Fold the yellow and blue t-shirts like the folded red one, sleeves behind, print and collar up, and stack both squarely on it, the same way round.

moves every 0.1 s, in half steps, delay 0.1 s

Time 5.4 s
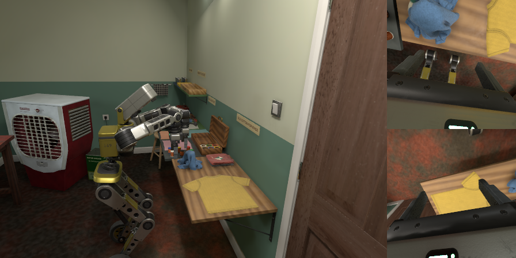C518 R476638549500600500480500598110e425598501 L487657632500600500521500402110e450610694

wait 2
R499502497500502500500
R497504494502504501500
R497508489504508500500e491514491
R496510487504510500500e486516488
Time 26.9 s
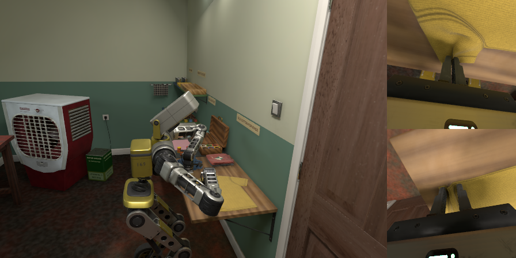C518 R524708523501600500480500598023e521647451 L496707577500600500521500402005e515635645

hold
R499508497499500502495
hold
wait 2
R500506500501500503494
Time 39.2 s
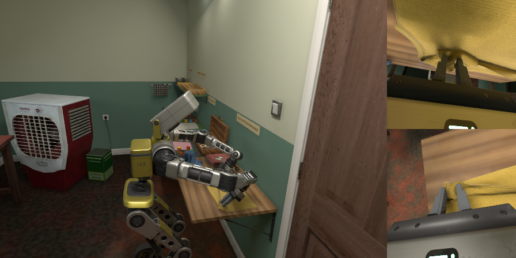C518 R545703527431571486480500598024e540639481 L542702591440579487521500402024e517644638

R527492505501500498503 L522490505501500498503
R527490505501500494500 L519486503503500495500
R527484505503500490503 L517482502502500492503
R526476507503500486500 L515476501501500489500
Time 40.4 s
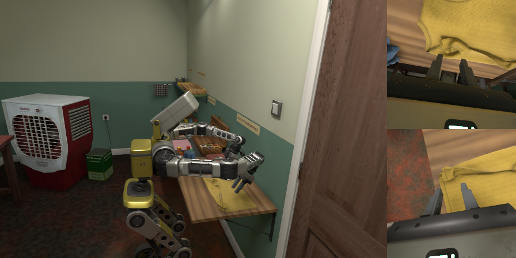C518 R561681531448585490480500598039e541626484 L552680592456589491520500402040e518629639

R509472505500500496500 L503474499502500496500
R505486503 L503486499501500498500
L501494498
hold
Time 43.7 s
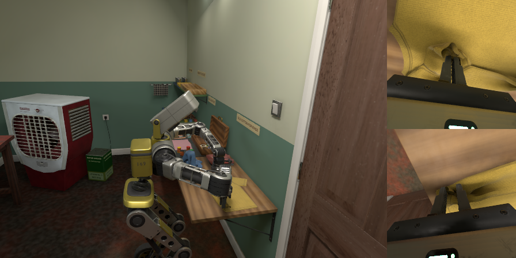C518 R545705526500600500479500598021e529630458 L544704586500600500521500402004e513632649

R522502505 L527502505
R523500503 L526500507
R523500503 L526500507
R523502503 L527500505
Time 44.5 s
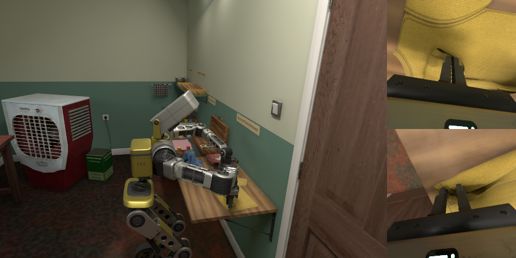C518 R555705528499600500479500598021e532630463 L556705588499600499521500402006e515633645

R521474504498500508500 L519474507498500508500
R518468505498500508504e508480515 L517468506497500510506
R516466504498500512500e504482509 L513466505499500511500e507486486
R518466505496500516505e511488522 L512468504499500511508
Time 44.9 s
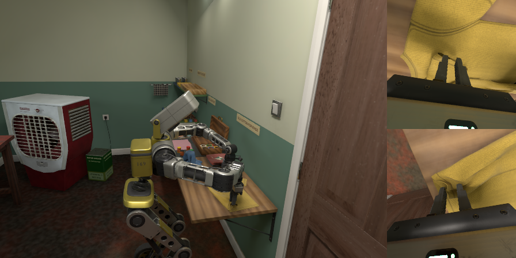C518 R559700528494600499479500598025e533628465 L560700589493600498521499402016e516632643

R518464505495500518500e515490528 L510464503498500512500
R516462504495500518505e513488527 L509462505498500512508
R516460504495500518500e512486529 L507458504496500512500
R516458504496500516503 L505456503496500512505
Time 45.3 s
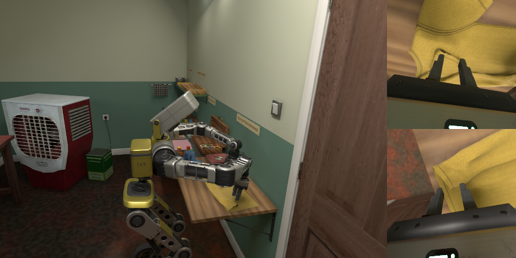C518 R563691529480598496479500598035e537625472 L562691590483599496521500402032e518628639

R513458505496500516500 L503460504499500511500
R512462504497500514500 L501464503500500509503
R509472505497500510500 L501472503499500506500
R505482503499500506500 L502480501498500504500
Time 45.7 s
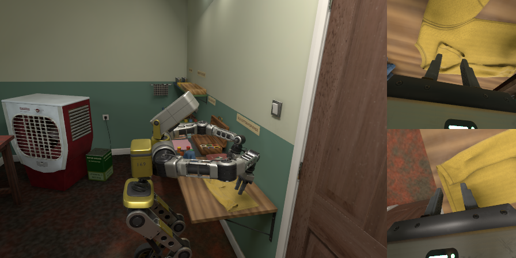C518 R566682530469595494479500598038e539623478 L563682591476597495521500402040e518626637

R502492501 L500490500
hold
R500500500
hold
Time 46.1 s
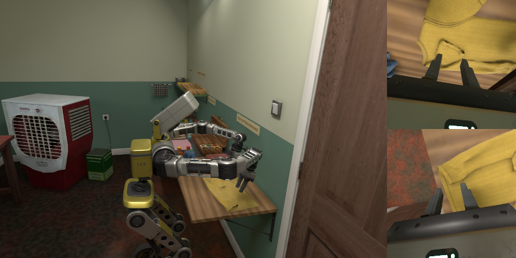C518 R566681530467594493479500598038e539622478 L563680591475597494521500402040e518625637

hold
R504500500498504499500 L504502502
R506500501499510497500 L506502501501500498500
R511502501497516496500 L510502503502500496500
R515502501497522494500 L514500503503498495500
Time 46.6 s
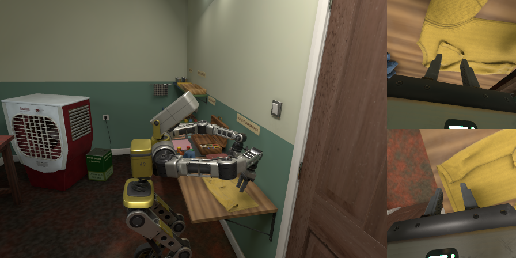C518 R567681531468594494484501599038e539622479 L564681591476597495521500402040e518626636

R519504503497528492500 L520502506501498494500
R521504504497532492500 L521504507502498492500
R521506504496532491500 L520506506502498492500
R521508504496532491500 L521508504502498492500
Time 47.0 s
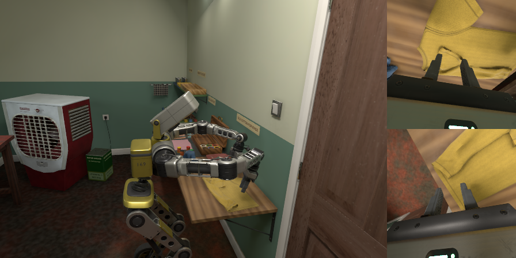C518 R572682531473596498508504600038e539622478 L568681593481598496522500402040e519625635

R521508504496532491500 L521510504502498492500
R521510502496532491500 L521510504502498492500
R519510503497532489500 L520510506502498492500
R519510503497532489500 L520510506503498490497
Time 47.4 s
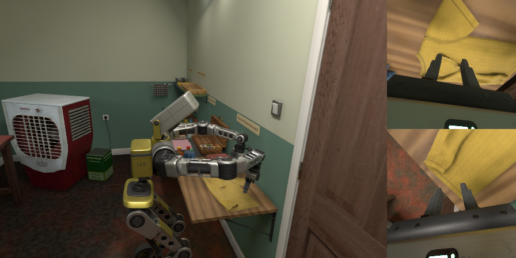C518 R576683532479598501529506595038e539623479 L572683593486599497523500403040e519626634

R519510503496532491500e499492502 L520512506503498490500
R520512501496534491500 L520512506502498492500
R517512502496532491500 L520512506502498492500
R517514502497532492500 L518514505502498492500
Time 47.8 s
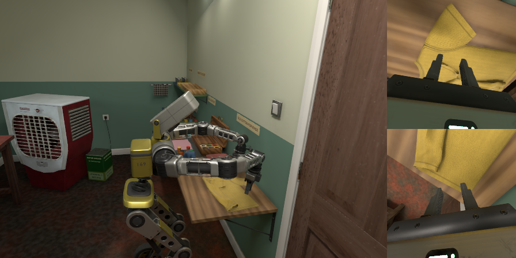C518 R580686532487599502555506583038e539622479 L577686595494600499525500403037e519627634

R517516502498532490500 L516514504502498492500
R518516500497532489500 L518514505502498492500
R516514499496532491500 L518516505502498492500
R515514501496532491497 L518516505502498492500
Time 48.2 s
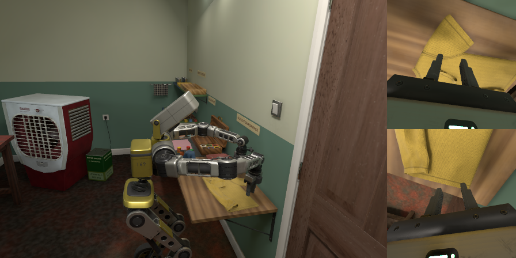C518 R584689533494600502574503568038e539622479 L581689596499600500527500404037e520628633

R515516501496532491500 L516516504502498492500
R515516501497530492500 L516514504502500492500
R513516500497522496500 L516516504501500494500
R512518499498516499500 L514520503500500496500
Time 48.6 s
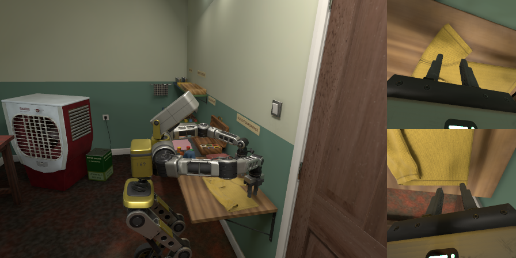C518 R587692533500600500586500552035e540623480 L584692597504600501527500404037e520629633

R511522501500514500500 L514524503
R511526501500514500500 L513524505501500498500
R511528501500514500500 L514526503
R511528501500514500500 L512528502501500498500
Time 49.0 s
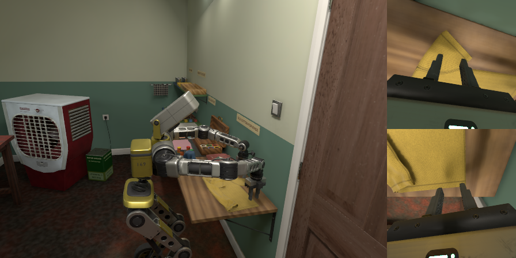C518 R589698533499600500591501541035e541626483 L587698597506600502527500404037e521633630

R509526500501512498500 L510526503499500497500
R507522499501510498500 L510522503500500496500
R504516500500508500500 L507516504
R504510502500506500500 L504512500
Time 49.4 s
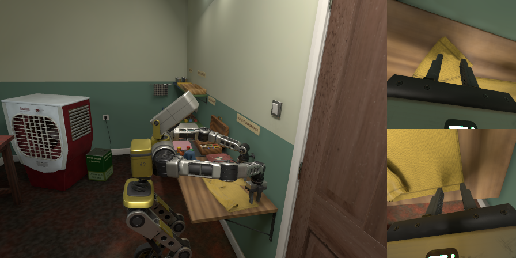C518 R591703533500600500594500534035e541628484 L589703598508600502527500404037e521636629

R502504501
R500502500
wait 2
R500502500 L502502501
R501514503 L504512502
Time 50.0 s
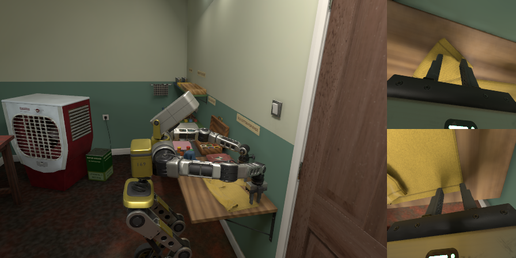C518 R591704533500600500595500532035e542629485 L589704598508600502527499404037e521637628

R502526505 L505524503
R500526504 L504524502
R501518503 L502516501
R500514500 L500512500500500500497
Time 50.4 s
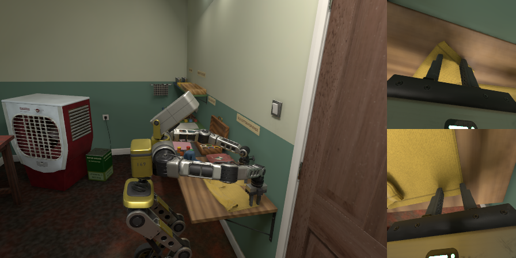C518 R591708534500600500595500532035e542631486 L590707598508600502527499404037e521639626

R500518500 L500512500500500500496
L501512498500500500508
L501512498
R500516500
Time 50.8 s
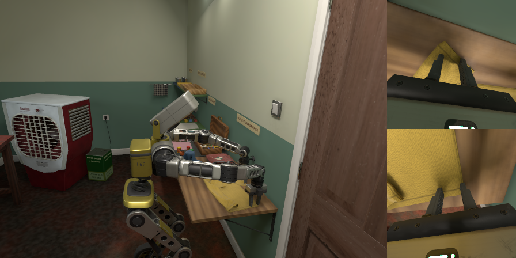C518 R591708534500600500595500532035e542632486 L590707598509600502527500404035e521639626

L500512500499500502500
R500514500
hold
hold
R500514500500500500495 L500514500500500500496
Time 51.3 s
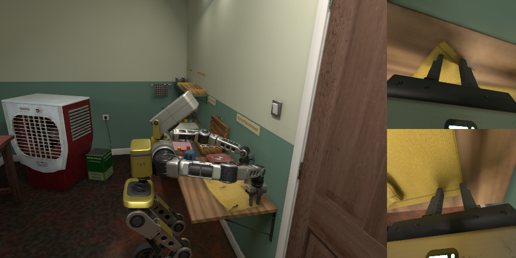C518 R591708534500600500595500532035e542632486 L590707598508600502527500404035e521639626

R498514499
R496514500502500501492 L500512500499500502495
R496516498 L501512503
R496516498500500500497 L499512502500500500496
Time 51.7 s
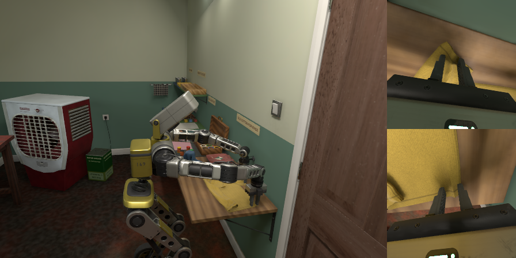C518 R591708534500600500595500532026e542632486 L590707598508600502528500404027e521639626

R495516497
R495516497499500502496 L499514502500500500495
R493516496
R495516497500500500495 L499512502499500502496
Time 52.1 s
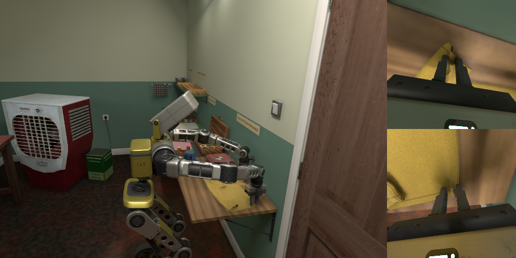C518 R590708534500600500595500532019e542631485 L590707599509600502528500404019e521639626

R493516496
R493518496499500502496 L501512503499500502496
R493518496
R493518496501500503497 L499514502500500500497
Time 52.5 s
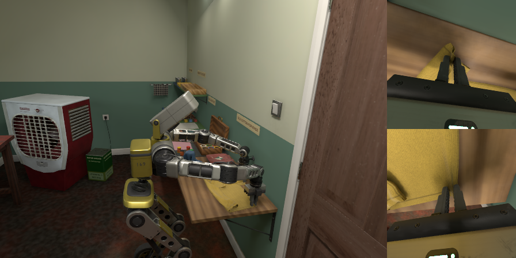C518 R590708533501600500595499532011e541631484 L590707599508600502528499404011e521639626

R491518495
R493518496499500502497 L499512502502500501497
R491518495
R491518495 L500514504
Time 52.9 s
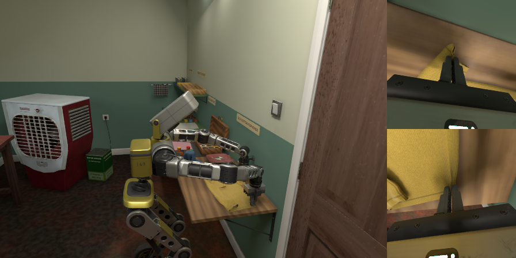C518 R589708533501600500595499532005e541631483 L590707599509600502527500404004e521639627

R491518495
R491518495
R493518496498500504490
hold
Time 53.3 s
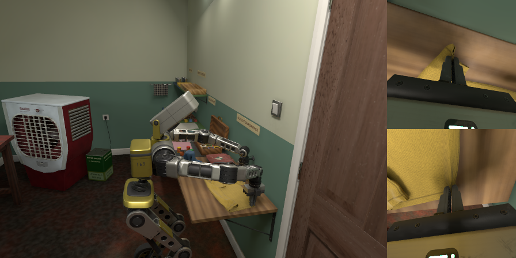C518 R588708533501600500595499532005e541631483 L590707599508600502527500404004e521639627

hold
hold
hold
R493518496499500502500 L496510503500500500500
R493516496500500500500 L492504503501500498500
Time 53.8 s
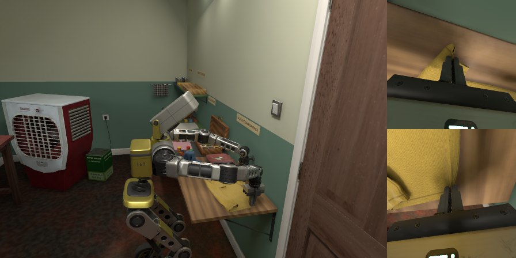C518 R588708533501600500595499532004e541631483 L590707599509600502527499404004e521639627

R493514496501500498500 L487496500502500496500
R491510495502500496500 L484488496502500496500
R489506494503500495500 L480480494503500495500
R489504494503500495500 L474474493503500495500
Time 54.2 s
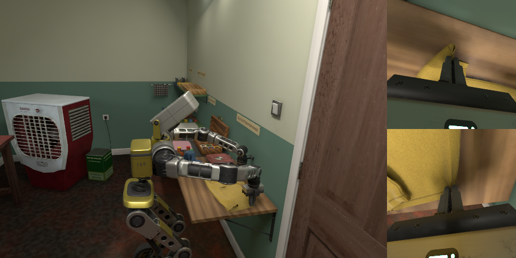C518 R587707533505600502594495533004e540630480 L587705599512599503527500404004e520636634

R491500495504500493500 L472472492502500492500
R491498495502502492500 L472472492502500492500
R493496496502502492500 L472474492502500492500
R493494496503500490500 L472474492502500492500
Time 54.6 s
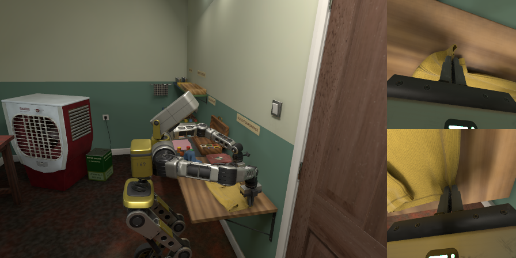C518 R585707532509600503594490532004e539629476 L581699597518598505527500404004e518631639

R493494496504500488500 L469474491503500490500
R493496496505500487500 L468472492504500488500
R493496496505500487500 L468472492504500488500
R493494496505500487500 L469472491504500488500
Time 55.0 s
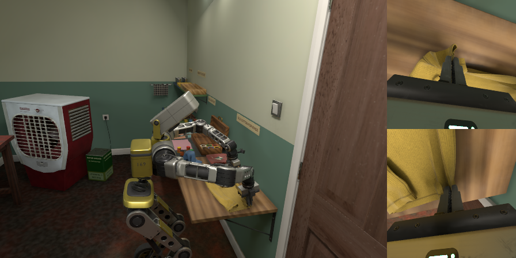C518 R584706531518598506593481532004e537628472 L575693596526596507527500404004e515626645

R492494498505500487500 L467474490505500487500
R490494497505500487500 L466476491505500487500
R491496495505500487500 L470482493504500488500
R493498496505500487500 L472492492504500488500
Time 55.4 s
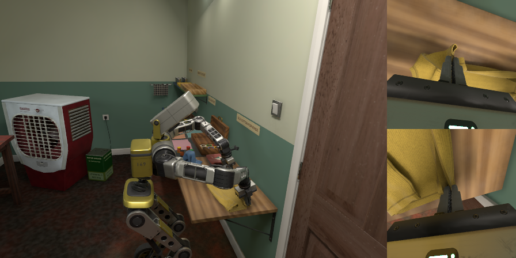C518 R582704530529595510590469531004e533627465 L567687593536593510527500404004e512621649

R492502498505500487500 L472504492504500488500
R492502498505500487500 L473514495504500488500
R492504498505500487500 L476522494504500488500
R493504496506500485500 L476530494504500488500
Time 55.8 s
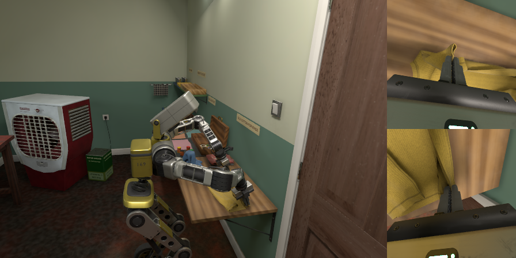C518 R580704530538591513587459530004e531628462 L561690592545589513527500404004e512621650

R493504496506500485500 L476532494503500490500
R494504499505500487500e492506489 L479530493501500489500
R494504499504500488500 L476528494503500490500
R495502497504500488500 L476526494503500490500
